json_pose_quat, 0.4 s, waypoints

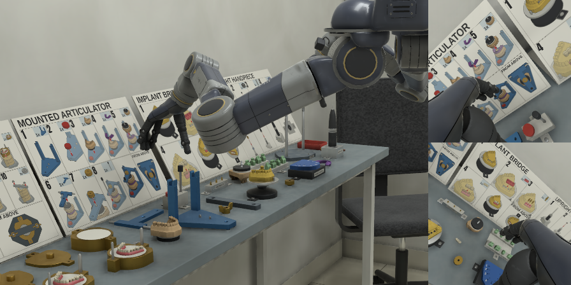R 410 -247 238, 0 0 -100, 100 0 0, 96, tips 15 -12 123, 21 106 124, 4 106 125, -13 107 122, -28 104 102. L 612 127 161, 2 0 -100, -100 1 -2, 96, tips 15 12 123, 21 -106 124, 4 -106 125, -13 -107 122, -28 -104 102. Base. Camera -436 1566 521, 52 -83 -19, -85 -53 -2
{"right": {"position": [0.410, -0.247, 0.238], "rotation": [0.001, -0.707, -0.707, 0.000], "gripper": 0.096, "thumb": [0.015, -0.012, 0.123], "index": [0.021, 0.106, 0.124], "middle": [0.004, 0.106, 0.125], "ring": [-0.013, 0.107, 0.122], "little": [-0.028, 0.104, 0.102]}, "left": {"position": [0.612, 0.127, 0.161], "rotation": [0.006, -0.703, 0.711, -0.008], "gripper": 0.096, "thumb": [0.015, 0.012, 0.123], "index": [0.021, -0.106, 0.124], "middle": [0.004, -0.106, 0.125], "ring": [-0.013, -0.107, 0.122], "little": [-0.028, -0.104, 0.102]}, "base": [0.000, 0.000, 0.000]}

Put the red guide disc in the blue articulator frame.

{"right": {"rotation": [0.002, -0.707, -0.707, 0.000]}, "left": {"position": [0.609, 0.131, 0.155], "rotation": [-0.001, -0.706, 0.708, -0.001]}}
